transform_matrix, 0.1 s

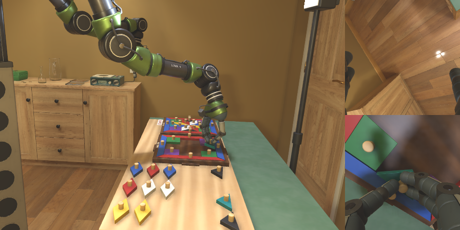R 507 -431 65, 0 11 -99, 3 99 11, 4, tips 0 -13 145, 12 5 145, -12 11 146. L 727 220 256, 48 0 -88, -88 0 -48, 126, tips 0 75 145, 12 -74 147, -12 -74 147. Base. Camera -350 -1049 427, 70 67 -25, 70 -71 4
right matrix: -1.000 0.027 0.001 0.507 0.027 0.994 0.109 -0.431 0.001 0.109 -0.994 0.065; gripper: 0.004; thumb: 0.000 -0.013 0.145; index: 0.012 0.005 0.145; middle: -0.012 0.011 0.146
left matrix: 0.000 -0.879 0.477 0.727 -1.000 0.000 0.000 0.220 0.000 -0.477 -0.879 0.256; gripper: 0.126; thumb: 0.000 0.075 0.145; index: 0.012 -0.074 0.147; middle: -0.012 -0.074 0.147
base: 0.000 0.000 0.000

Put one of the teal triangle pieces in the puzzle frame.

right matrix: -1.000 0.017 0.015 0.508 0.018 0.995 0.098 -0.432 -0.013 0.099 -0.995 0.064; gripper: 0.000; thumb: 0.000 -0.009 0.143; middle: -0.012 0.005 0.144
left matrix: 0.000 -0.878 0.478 0.727 -1.000 0.000 -0.001 0.221 0.000 -0.478 -0.878 0.255
